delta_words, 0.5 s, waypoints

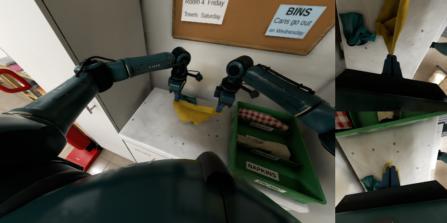R 239 401 363, 1 100 1, -34 1 -94, 2. L 50 405 439, 0 100 -1, -38 -1 -93, 2. Base. Camera 581, 0 75 66, 100 0 0

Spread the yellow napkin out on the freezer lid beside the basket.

R right 16 up 49 away 12 cw 3 open 3 L right 18 up 48 away 21 tipaway 0 open 3 B500500500
